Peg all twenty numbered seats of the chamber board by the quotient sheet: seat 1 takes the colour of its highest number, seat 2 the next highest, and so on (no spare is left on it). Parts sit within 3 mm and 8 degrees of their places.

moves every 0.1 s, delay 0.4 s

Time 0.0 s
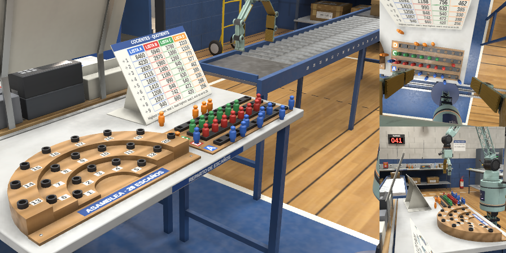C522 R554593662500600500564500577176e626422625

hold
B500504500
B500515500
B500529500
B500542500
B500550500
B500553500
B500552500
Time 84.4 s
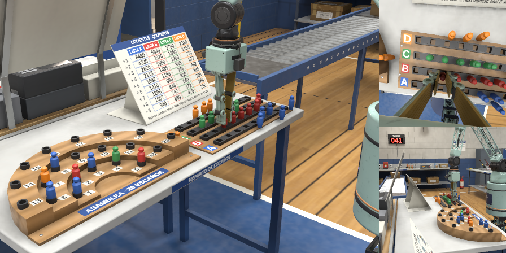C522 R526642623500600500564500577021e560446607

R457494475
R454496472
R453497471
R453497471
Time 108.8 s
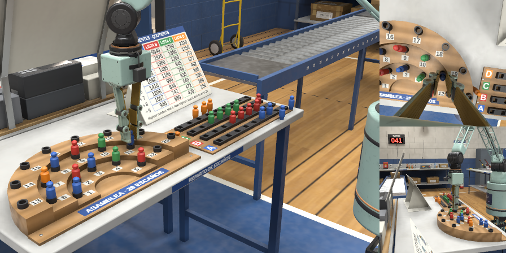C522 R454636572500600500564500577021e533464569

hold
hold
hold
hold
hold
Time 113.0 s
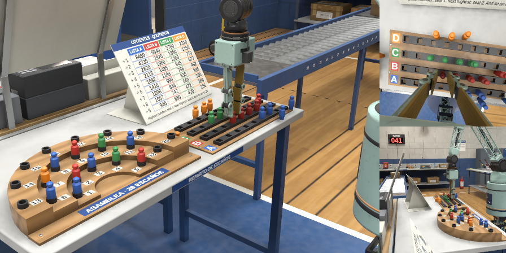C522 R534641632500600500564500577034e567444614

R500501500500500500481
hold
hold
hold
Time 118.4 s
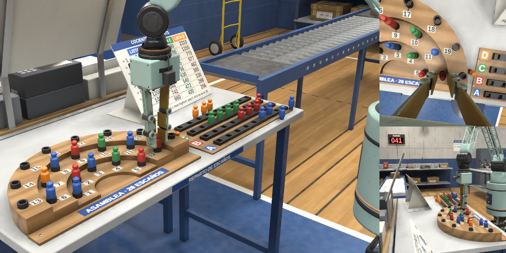C522 R474637567500600500564500577034e541455566

R515474513
R526486523
R534497530
R539501533
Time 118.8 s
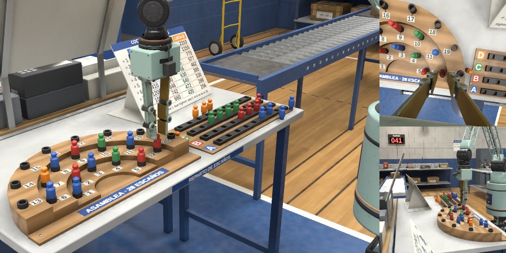C522 R474629567500600500564500577034e545451566

R540504535
R540504536
R540503535
R541503535
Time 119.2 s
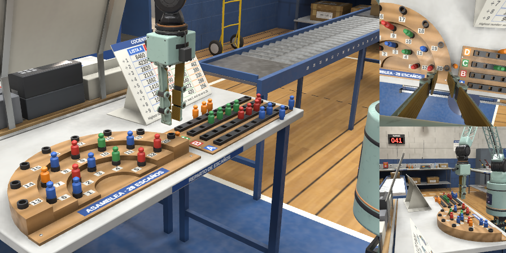C522 R486623578499600499564501577034e555443572

R541504535
R540504535
R540504534
R541504534
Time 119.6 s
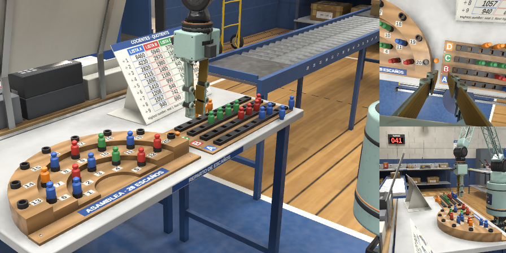C522 R504625593498600499564502577034e563439582

R541503535
R540503535
R540504535
R540504535
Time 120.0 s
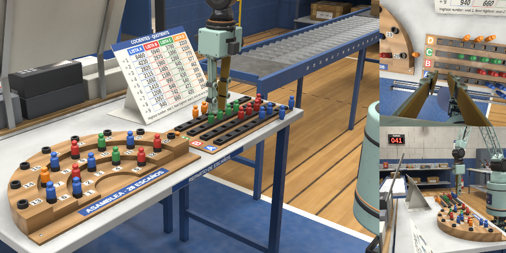C522 R522626609498600499564502577034e570435592

R541504535
R540504534
R537505532
R532507528
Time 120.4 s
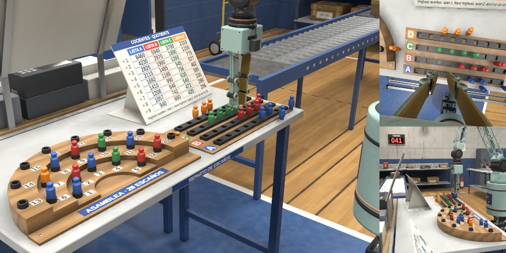C522 R539628624498600498564502577034e578433604

R522509520
R513509511
R506506504
hold
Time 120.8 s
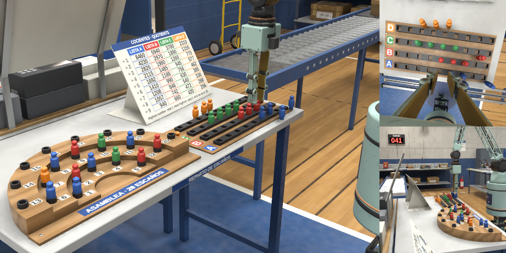C522 R556630639498600498564503577034e587433616

hold
hold
R500512501
R500524500
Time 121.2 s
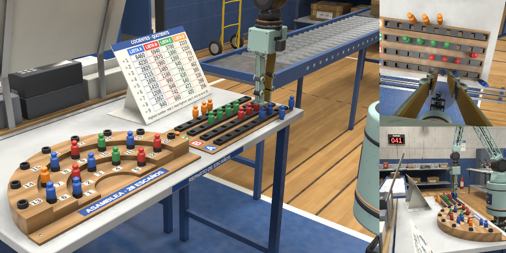C522 R561633643499600499564501577034e588435622

R500528500
R501522500
R500512500
R500504500
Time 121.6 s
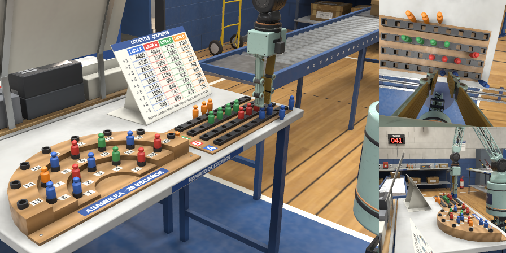C522 R561636643500600500564500577034e586436623

hold
hold
R500500500500500500481
hold
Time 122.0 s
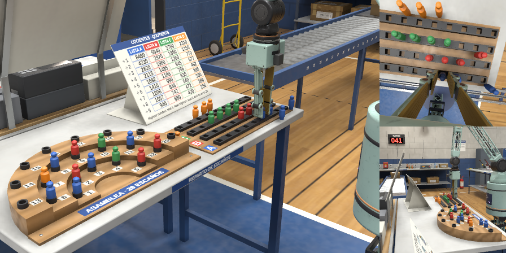C522 R561644643500600500564500577034e578443629

hold
hold
hold
hold
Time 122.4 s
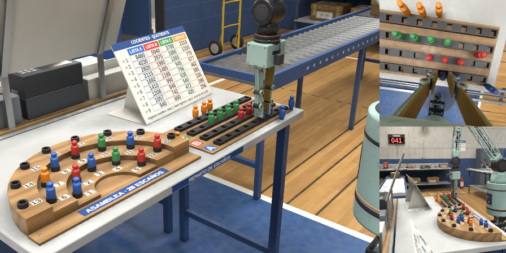C522 R561644643500600500564500577032e578443629

R500499500
R500493500500500500490
R499484500
R497473497
R494468493
R483474483
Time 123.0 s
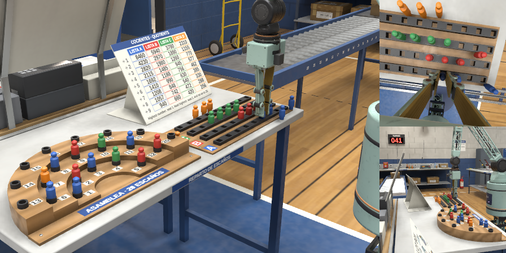C522 R561643643500600500564500577021e578443629

R471484472
R464491465
R462494463
R461495462
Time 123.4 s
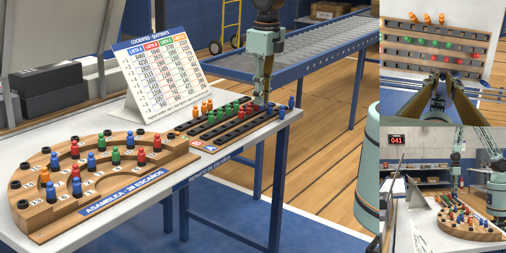C522 R559632641499600501564500577021e586435620

R460495461
R462495460
R461496461
R461496461
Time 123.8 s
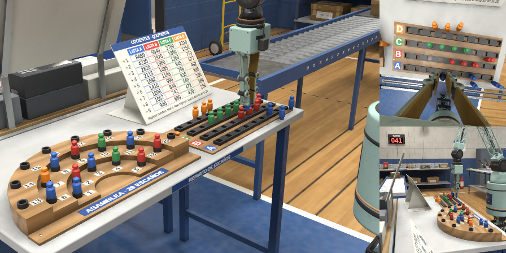C522 R543628626501600502564498577021e581433606

R461495461
R461495461
R461495461
R461496461
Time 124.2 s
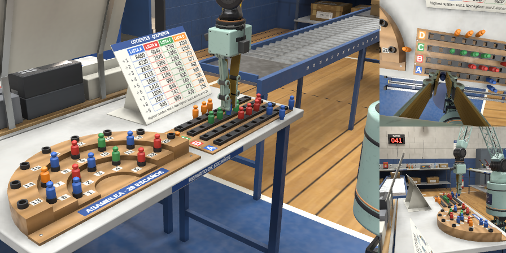C522 R526625609501600502564498577021e574434593

R461496461
R461496462
R461495462
R460495461
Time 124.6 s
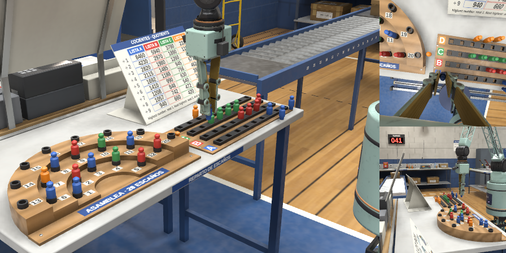C522 R510623592501600502564498577021e568436582

R460496461
R460498461
R461498461
R461500461
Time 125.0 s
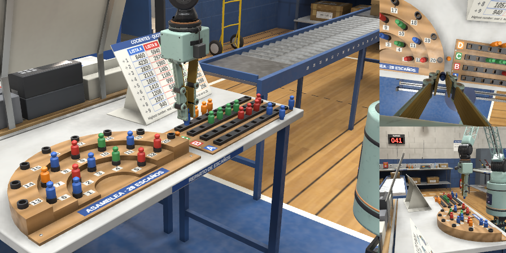C522 R493620575501600501564498577021e561439571

R460501461
R460501461
R461501462
R461501462
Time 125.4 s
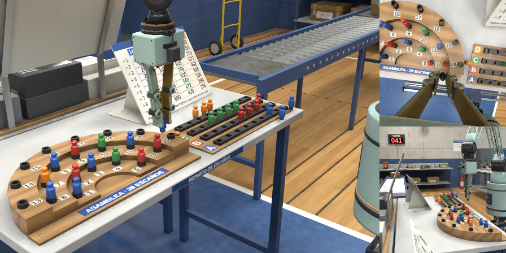C522 R476619558501600501564498577021e553445562

R461501461
R460501462
R460502462
R461502462
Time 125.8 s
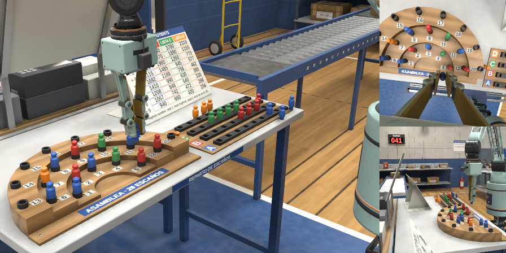C522 R459619541502600501564498577021e545453552

R461501461
R460501461
R461502461
R461502462
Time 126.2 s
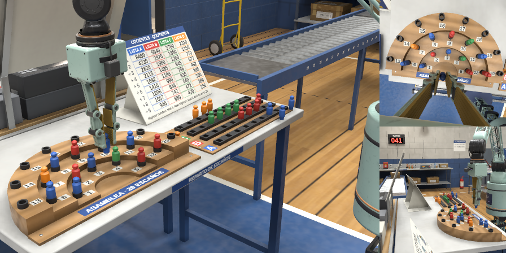C522 R442619524502600501564498577021e535463543

R460502462
R460504462
R462507462
R466514467
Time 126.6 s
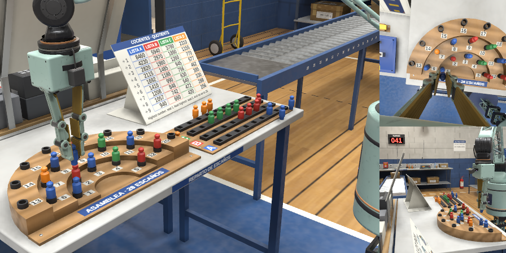C522 R425619507502600501564498577021e526477533

R472520474
R482522484
R492518492
R497510498
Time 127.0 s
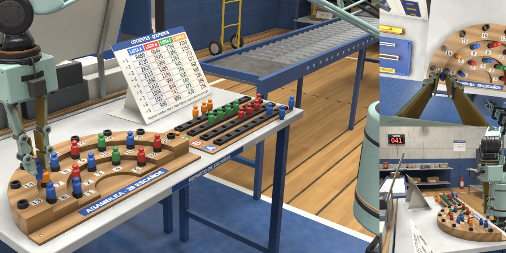C522 R409620490502600501564498577021e516497524

hold
hold
hold
hold
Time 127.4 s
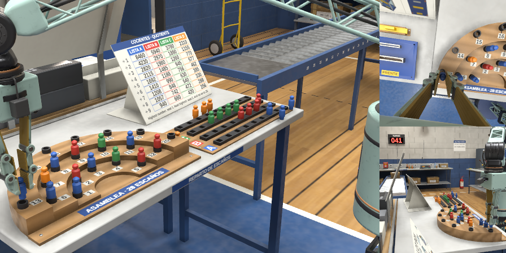C522 R403628484501600501564499577021e510513519

R500503500
R500505500
R500506500
R501504500
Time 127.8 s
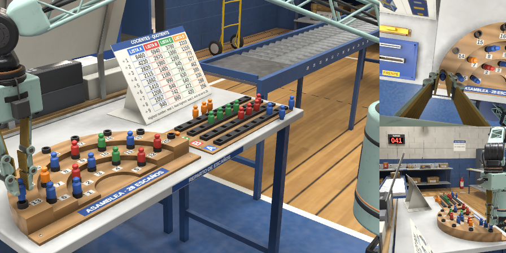C522 R402628484500600500564500577021e511511519

R500504500
R500504500
R500505501
R500504501
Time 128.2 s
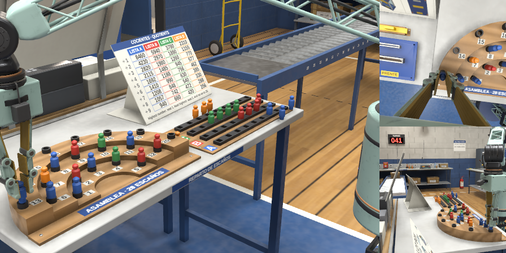C522 R402630484500600500564500577021e510512519

R500503500
R500504500
hold
R500502500
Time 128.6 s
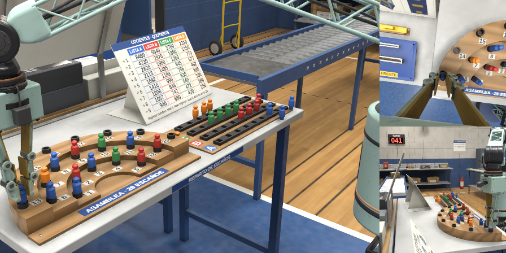C522 R402632484500600500564500577021e510513519

hold
hold
R500500500
hold
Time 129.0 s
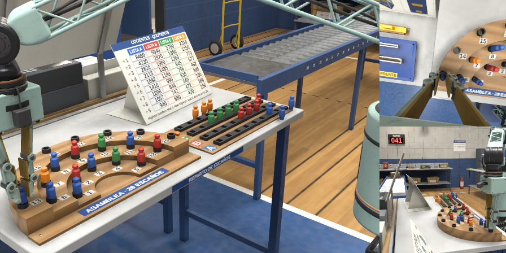C522 R402633484500600500564500577021e510513519

hold
hold
R500500500500500500513
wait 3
R500497500
R500491500
R501481501
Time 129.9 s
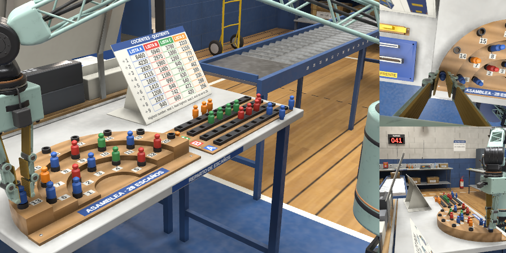C522 R402633484500600500564500577030e510513519

R503470504
R508468511
R518478523
R527491534
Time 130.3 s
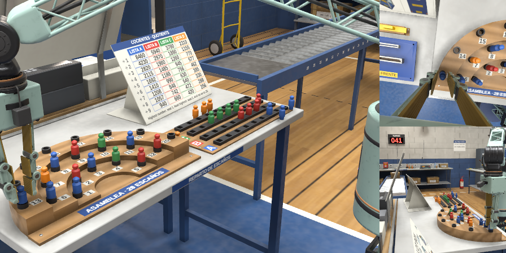C522 R402631484500600500564500577034e510513519

R532498541
R534500544
R535501544
R535502544
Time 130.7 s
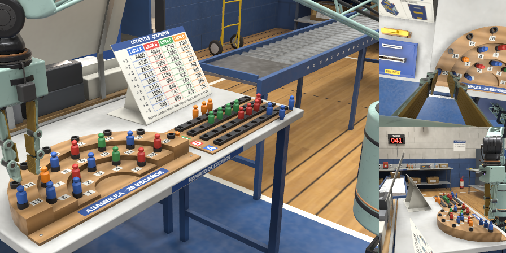C522 R406620490499600500564501577034e515500523

R534502544
R534502545
R534502544
R534502544
